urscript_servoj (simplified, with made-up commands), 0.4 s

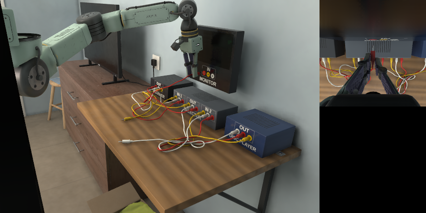R joints -41 105 82 80 -97 -91 -37, 845 -13 186, 19 -1 -98, -6 -100 0, 10. Torso joints 618. Base. Camera 148 -783 458, 53 76 -38, 83 -56 2
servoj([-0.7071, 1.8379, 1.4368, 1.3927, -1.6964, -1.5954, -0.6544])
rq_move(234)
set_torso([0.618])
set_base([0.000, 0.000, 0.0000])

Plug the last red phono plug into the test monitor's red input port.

servoj([-0.6816, 1.8367, 1.4424, 1.3479, -1.6979, -1.6079, -0.6463])
rq_move(254)
set_base([0.000, 0.000, -0.0002])
